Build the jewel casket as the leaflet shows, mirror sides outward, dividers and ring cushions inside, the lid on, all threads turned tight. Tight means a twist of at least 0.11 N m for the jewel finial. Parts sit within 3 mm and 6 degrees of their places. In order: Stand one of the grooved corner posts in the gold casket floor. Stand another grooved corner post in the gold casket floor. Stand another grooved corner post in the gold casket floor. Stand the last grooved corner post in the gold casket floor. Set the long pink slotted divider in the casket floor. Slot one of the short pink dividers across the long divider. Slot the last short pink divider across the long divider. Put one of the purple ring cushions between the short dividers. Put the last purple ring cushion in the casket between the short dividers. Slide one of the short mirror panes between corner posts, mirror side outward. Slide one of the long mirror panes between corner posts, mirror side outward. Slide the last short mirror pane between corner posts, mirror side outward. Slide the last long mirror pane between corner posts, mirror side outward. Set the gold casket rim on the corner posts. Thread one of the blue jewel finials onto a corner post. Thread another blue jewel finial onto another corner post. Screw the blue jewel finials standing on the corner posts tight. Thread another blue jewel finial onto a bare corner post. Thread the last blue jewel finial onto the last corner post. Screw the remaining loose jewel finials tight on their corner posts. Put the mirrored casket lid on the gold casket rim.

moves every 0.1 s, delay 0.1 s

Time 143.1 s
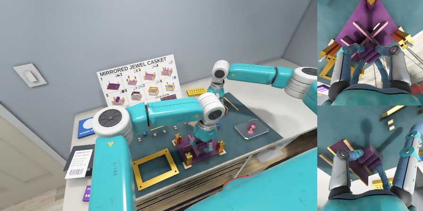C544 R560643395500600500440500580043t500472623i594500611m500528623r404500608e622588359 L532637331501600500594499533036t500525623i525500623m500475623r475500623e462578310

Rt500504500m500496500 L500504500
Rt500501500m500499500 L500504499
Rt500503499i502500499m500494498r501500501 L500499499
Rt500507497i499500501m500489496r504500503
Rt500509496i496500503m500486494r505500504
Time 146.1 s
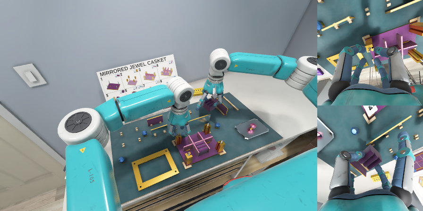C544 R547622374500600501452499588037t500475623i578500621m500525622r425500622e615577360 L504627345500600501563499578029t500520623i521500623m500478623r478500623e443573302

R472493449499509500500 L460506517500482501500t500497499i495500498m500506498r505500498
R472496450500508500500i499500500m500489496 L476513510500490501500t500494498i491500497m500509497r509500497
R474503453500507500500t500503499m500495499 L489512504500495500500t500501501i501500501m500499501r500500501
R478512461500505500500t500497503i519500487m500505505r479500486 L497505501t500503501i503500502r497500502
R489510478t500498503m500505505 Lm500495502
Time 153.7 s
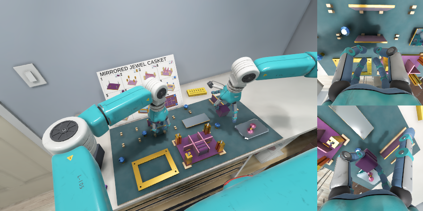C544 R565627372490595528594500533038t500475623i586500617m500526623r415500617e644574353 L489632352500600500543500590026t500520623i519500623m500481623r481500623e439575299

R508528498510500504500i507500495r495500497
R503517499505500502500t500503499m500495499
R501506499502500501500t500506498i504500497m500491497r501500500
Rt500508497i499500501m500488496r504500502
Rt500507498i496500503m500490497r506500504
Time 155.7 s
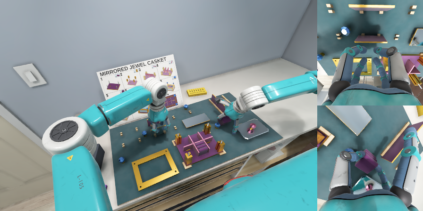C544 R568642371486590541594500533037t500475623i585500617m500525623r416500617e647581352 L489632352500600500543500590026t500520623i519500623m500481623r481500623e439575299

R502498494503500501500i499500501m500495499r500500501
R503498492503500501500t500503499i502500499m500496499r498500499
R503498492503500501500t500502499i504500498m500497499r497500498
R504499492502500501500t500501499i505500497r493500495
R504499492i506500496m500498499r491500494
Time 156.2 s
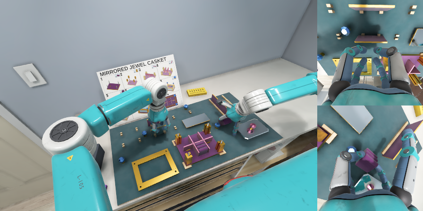C544 R569641369484588545594500533038t500475623i585500617m500526623r417500619e648582351 L489632352500600500543500590026t500520623i519500623m500481623r481500623e439575299

R503499492499500499500t500502499m500497499r491500493
R503499492497500499500t500505499m500494498r495500496
R502499494497500499500t500508498i497500502m500489497r499500499
Rt500509497i494500504m500488496r502500501
Rt500507497m500490496r503500502
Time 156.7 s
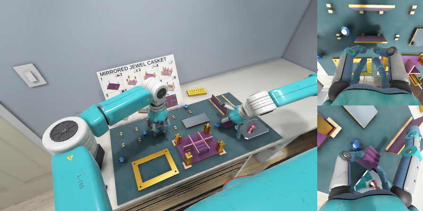C544 R570642365485589543594500533037t500475623i588500615m500525623r411500614e649582351 L489632352500600500543500590026t500520623i519500623m500481623r481500623e439575299

Rt500505498i494500503m500493497r502500501
Rt500503499i495500503m500495499r498500499
R501500498495500498500i499500501r496500497
R502501495489500496500t500505499m500493498r495500496e495492502
R502501494486500495500e496493502
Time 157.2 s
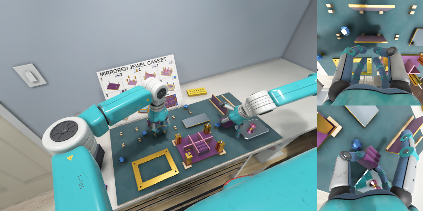C544 R570642364487592538594500533037t500475623i582500619m500526623r415500617e648580351 L489632352500600500543500590026t500520623i519500623m500481623r481500623e439575299

R502502494486500494500t500504499i501500499m500495498e494497503
R502502495486500494500t500503499i502500499m500496499r495500497
R503504495485500494500t500502499i504500498m500497499r494500496
R502503496485500495500i505500497m500498499r494500495
R502504495486500495500m500499500
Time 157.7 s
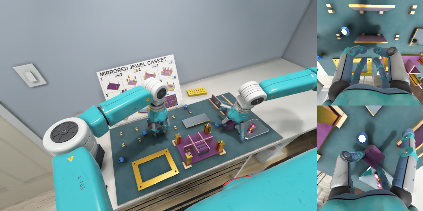C544 R572644361496599512594500533035t500476623i586500617m500525623r411500615e645580353 L489632352500600500543500590026t500520623i519500623m500481623r481500623e439575299

R501502497490500496500t500501500r501500500
Rt500499500i501500500m500501500r501500501
Rt500498500m500502500 L500499499
Rt500497500m500503500
Rt500496500i498500501m500504500
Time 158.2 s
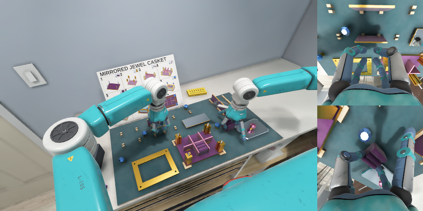C544 R572645360500600500594500533040t500474623i587500616m500527623r413500616e643580354 L489632352500600500543500590026t500520623i519500623m500481623r481500623e439575299

Rt500495500i503500498m500504500r496500497
Ri506500495r495500496
Ri508500494m500502500r493500494
Ri504500497r494500495
Ri506500495m500501500r494500495
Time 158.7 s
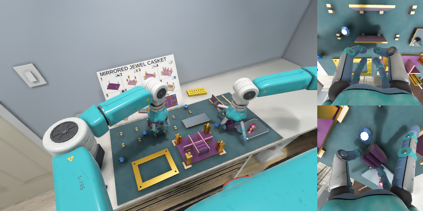C544 R572645360500600500594500533049t500469623i591500613m500531623r409500613e643580354 L489632352500600500543500590026t500520623i519500623m500481623r481500623e439575299

R500498499i503500497r497500497
Ri503500497r498500498
hold
R500498499
R500497501r499500499
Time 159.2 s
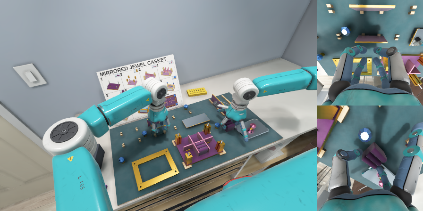C544 R572645360500600500594500533050t500468623i596500609m500532623r405500609e643580354 L489632352500600500543500590026t500520623i519500623m500481623r481500623e439575299

R498496504
R497495507
R497494507
R499495505
hold
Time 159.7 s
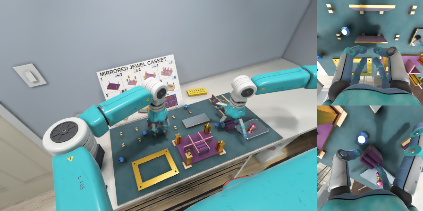C544 R571643363500600500594500533050t500468623i596500608m500532623r404500608e642580354 L489632352500600500543500590026t500520623i519500623m500481623r481500623e439575299

hold
R500499499
hold
R501499498501499500500
R502500498t500502500m500498500
R502500498501499500500t500505500m500495500
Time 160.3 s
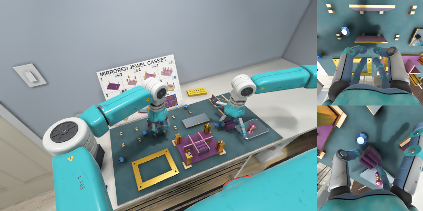C544 R571643363500600501594500534050t500468623i596500608m500532623r404500608e642580354 L489632352500600500543500590026t500520623i519500623m500481623r481500623e439575299

R501499499
R500498499t500505500m500495500
Rt500505500m500495500
Rt500505500m500495500
Rt500502499m500496499
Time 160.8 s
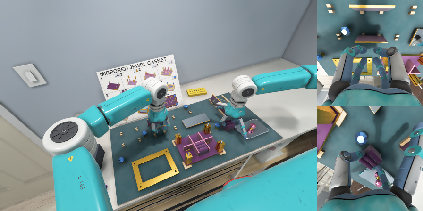C544 R571643363500600501594499534038t500475624i596500608m500526624r404500608e642580354 L489632352500600500543500590026t500520623i519500623m500481623r481500623e439575299

Rt500506497i497500503m500489496r503500503
Rt500511495i495500504m500483492r505500504
Rt500512495i495500504m500482492r505500504
Rt500513495i495500504m500482492r505500504
Ri495500504r505500504
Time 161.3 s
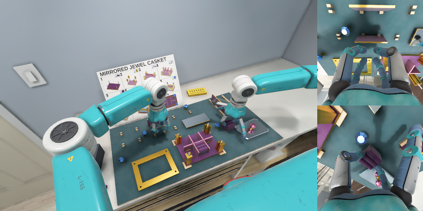C544 R571643363500600501594499534036t500475623i591500613m500525623r409500613e642580354 L489632352500600500543500590026t500520623i519500623m500481623r481500623e439575299

Ri495500504r505500504
Ri494500504r506500504
Ri494500504r506500504
Ri494500504r505500503 L500498499
R500491499i494500503r505500503 L499488498
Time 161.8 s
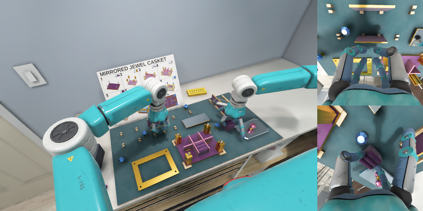C544 R571643363500600501594499534036t500476623i583500619m500525623r417500619e642580354 L489632352500600500543500590026t500520623i519500623m500481623r481500623e439575299

R500482499 L496475496
R496469498 L483469489
R491459494i497500501r502500501 L468471480500501500500
R478456489i496500502 L466485479
R466460482 L475502483
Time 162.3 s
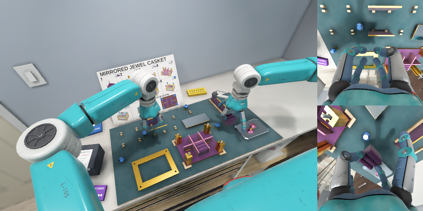C544 R566627361500600501594500534036t500476623i577500621m500525623r420500620e638572355 L478621346500600501543499590026t500520623i519500623m500481623r481500623e430569291

R457470478r502500501 L487507491
R452480476
R448488474499501500500e446493505
R448494473e445495501
R451506475e449500498
